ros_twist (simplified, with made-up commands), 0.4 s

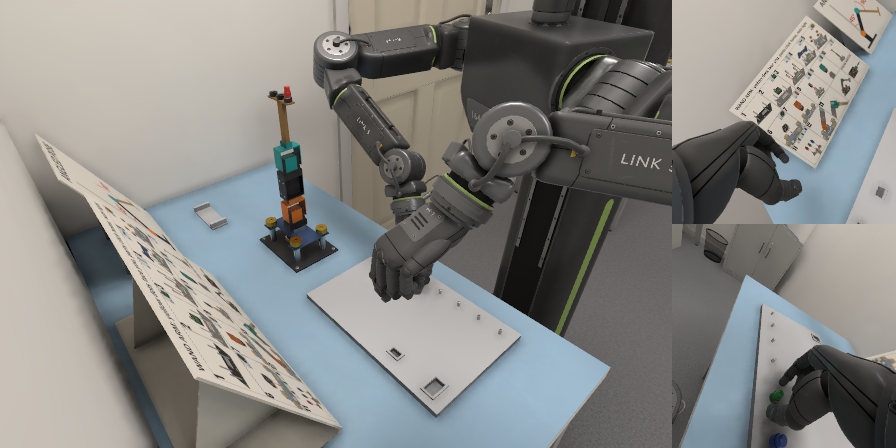R 328 123 19, -1 0 -100, 13 99 0, 15, tips 12 20 104, 13 59 105, 5 36 63, -8 34 56, -18 33 50. L 473 338 213, 0 0 -100, -100 0 0, 14, tips 13 -21 105, 13 -58 105, 6 -36 62, -8 -34 56, -18 -33 50. Base. Camera 634 656 557, -21 -79 -57, -96 29 -4

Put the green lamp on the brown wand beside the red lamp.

right_twist: {linear: {x: 0.000, y: 0.000, z: 0.000}, angular: {x: 0.00, y: 0.00, z: 0.00}}
right_gripper: {position: 0.006}
right_thumb: {thumb_x: 0.000, thumb_y: 0.016, thumb_z: 0.000}
right_index: {index_x: -0.001, index_y: -0.017, index_z: 0.000}
right_middle: {middle_x: 0.000, middle_y: 0.000, middle_z: 0.000}
right_ring: {ring_x: 0.000, ring_y: 0.000, ring_z: 0.000}
right_little: {little_x: 0.000, little_y: 0.000, little_z: 0.000}
left_twist: {linear: {x: 0.000, y: 0.000, z: 0.000}, angular: {x: 0.00, y: 0.00, z: 0.00}}
left_gripper: {position: 0.014}
left_thumb: {thumb_x: 0.000, thumb_y: 0.000, thumb_z: 0.000}
left_index: {index_x: 0.000, index_y: 0.000, index_z: 0.000}
left_middle: {middle_x: 0.000, middle_y: 0.000, middle_z: 0.000}
left_ring: {ring_x: 0.000, ring_y: 0.000, ring_z: 0.000}
left_little: {little_x: 0.000, little_y: 0.000, little_z: 0.000}
cmd_vel: {linear: {x: 0.000, y: 0.000}, angular: {z: 0.000}}
